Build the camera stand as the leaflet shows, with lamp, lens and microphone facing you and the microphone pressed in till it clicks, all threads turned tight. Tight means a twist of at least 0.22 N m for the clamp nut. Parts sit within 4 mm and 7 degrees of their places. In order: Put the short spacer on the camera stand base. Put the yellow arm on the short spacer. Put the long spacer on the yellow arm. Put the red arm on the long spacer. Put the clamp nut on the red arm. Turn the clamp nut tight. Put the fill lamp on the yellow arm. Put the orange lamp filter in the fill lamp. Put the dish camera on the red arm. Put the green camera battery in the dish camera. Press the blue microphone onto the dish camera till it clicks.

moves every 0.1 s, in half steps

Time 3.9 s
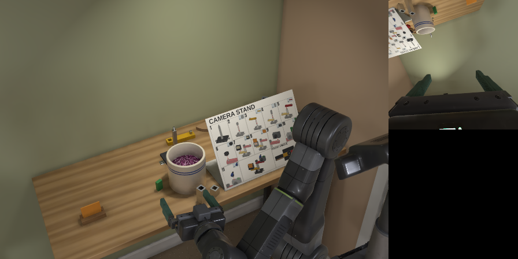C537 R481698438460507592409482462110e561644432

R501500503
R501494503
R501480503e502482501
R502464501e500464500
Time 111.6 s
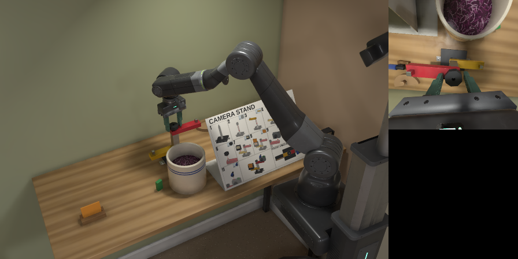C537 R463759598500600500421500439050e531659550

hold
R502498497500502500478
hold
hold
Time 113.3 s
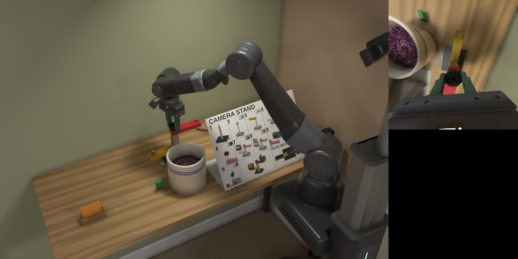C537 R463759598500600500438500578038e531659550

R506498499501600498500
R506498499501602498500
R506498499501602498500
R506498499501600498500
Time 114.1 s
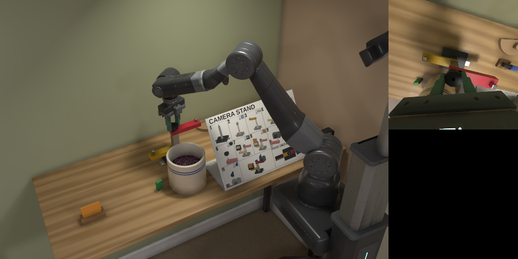C537 R463759598500600500575500566038e531659550

R506498499498600499500
R504498498498600499500
R504498498500602500500
R504498498500602500500
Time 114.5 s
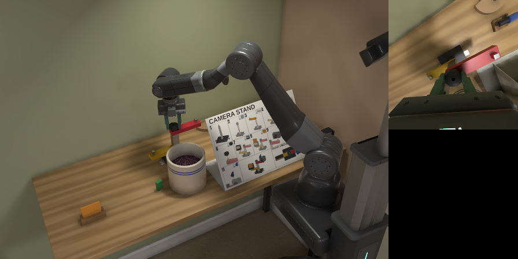C537 R463760598500600500600500496038e531659550

R504498498500594500500
R504498498500578500500
R504498498500554500500
R504498498500526500500
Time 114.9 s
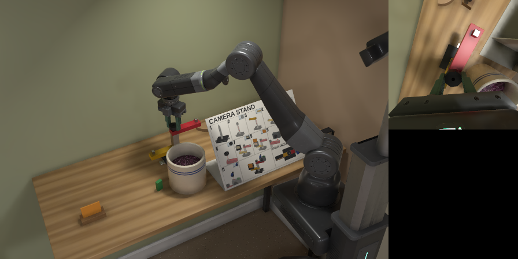C537 R463760598500600500582500443038e531659550

hold
hold
R504498498500504500514
hold
hold
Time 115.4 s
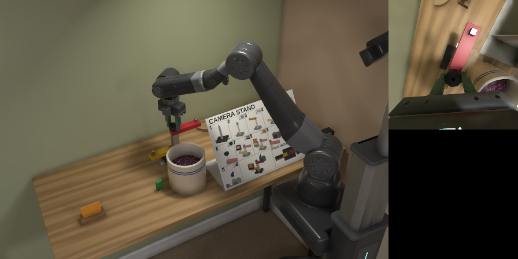C537 R463760598500600500581500441038e531659550

hold
hold
hold
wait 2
R506472499500498500540
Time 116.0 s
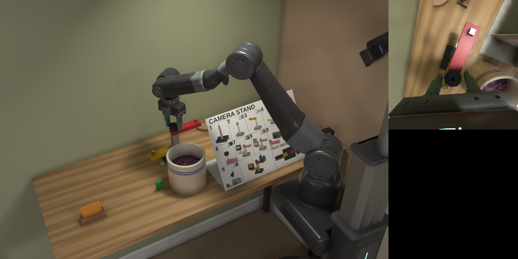C537 R463760598500600500580500440052e531659550

R516446502502496501540
R544436509506490505540
R570440515509484507540
R589446517511480509533
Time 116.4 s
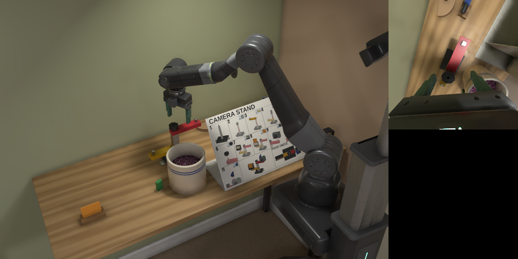C537 R471748600497600504584505446092e541651547

R596452517512478507500
R599456517511478506500
R598456514509480505500
R598454514509482502500
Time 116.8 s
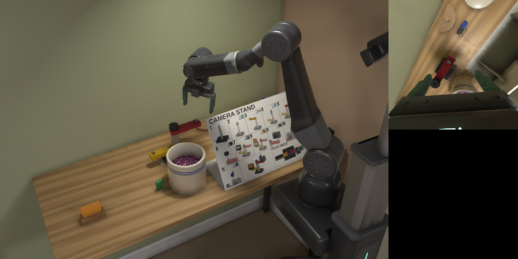C537 R490739603491599510590513459106e560640542

R598454514509480502500
R598456514509480502500
R600460513508482499500
R602466510507482498500
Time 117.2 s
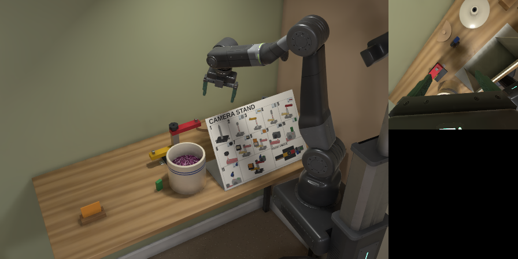C537 R513729607487598516596517476106e578634535

R605472506507480498500
R607482503507480501500
R608492499506482499500
R608500496504482498500
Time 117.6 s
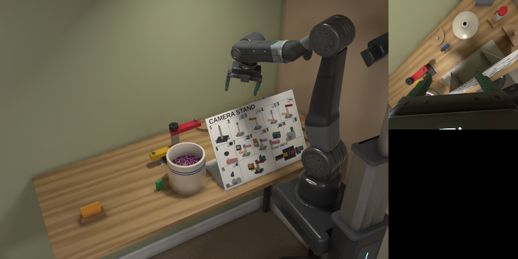C537 R536725608484597519598518491106e592631526

R608504496504482498500
R608508496504484498500
R606510495502484497500
R605514494502482494500
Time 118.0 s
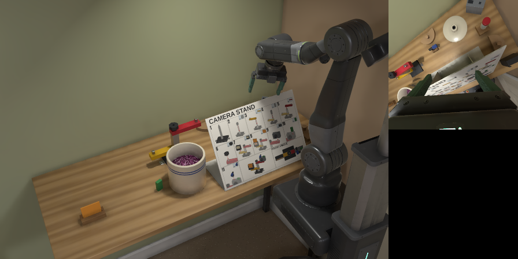C537 R560726607482597519598517505106e600631517

R603520495504482495500
R602532497505484497500
R598544499507486495500
R592556499508486493500
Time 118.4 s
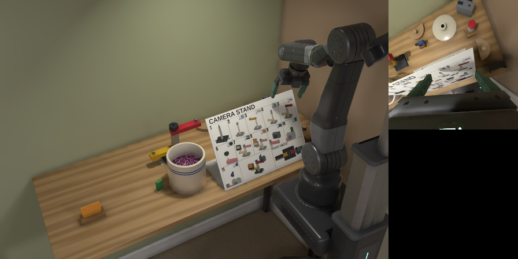C537 R582733606482596521597515518106e600631514

R587562500511486493500
R585566499511488493500
R584570497511488493500
R581572498511488493500
